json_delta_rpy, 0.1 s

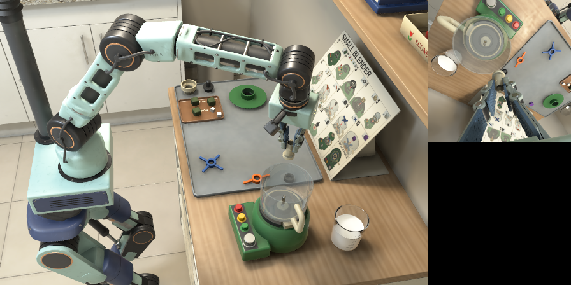R 564 -183 281, 14 22 -97, -83 56 1, 16. Base. Camera 246 -964 1080, 12 71 -70, 99 -16 0

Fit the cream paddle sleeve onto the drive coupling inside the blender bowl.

{"arm": {"position": {"x": -5.0, "y": -16.9, "z": -4.2}, "grip": 0.00}}
